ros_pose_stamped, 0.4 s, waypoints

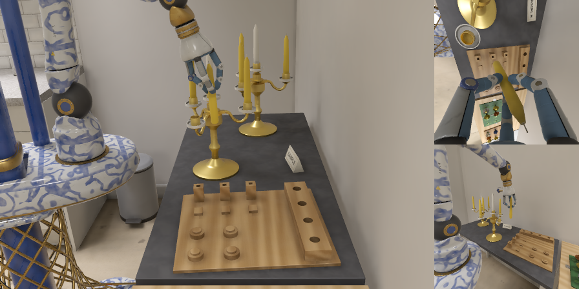R 421 -208 336, 30 -14 -94, 58 -76 29, 13, tips 0 -16 146, 10 6 145, -13 8 146. Base. Camera 74 -1270 653, 29 87 -40, 94 -34 -6
pose: {position: {x: 0.4207, y: -0.2082, z: 0.3359}, orientation: {x: 0.932, y: 0.324, z: 0.120, w: 0.115}}
gripper: {position: 0.0132}
thumb: {thumb_x: 0.0000, thumb_y: -0.0163, thumb_z: 0.1459}
index: {index_x: 0.0103, index_y: 0.0055, index_z: 0.1446}
middle: {middle_x: -0.0133, middle_y: 0.0085, middle_z: 0.1458}
base: {forward: 0.0000, left: 0.0000, turn_left: 0.000}

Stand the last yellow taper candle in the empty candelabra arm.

pose: {position: {x: 0.3947, y: -0.1273, z: 0.3481}, orientation: {x: 0.931, y: 0.328, z: 0.119, w: 0.109}}
gripper: {position: 0.0005}
thumb: {thumb_x: 0.0000, thumb_y: -0.0017, thumb_z: 0.1388}
index: {index_x: -0.0051, index_y: -0.0019, index_z: 0.1352}
middle: {middle_x: 0.0054, middle_y: -0.0035, middle_z: 0.1343}
base: {forward: -0.0001, left: 0.0002, turn_left: 0.000}
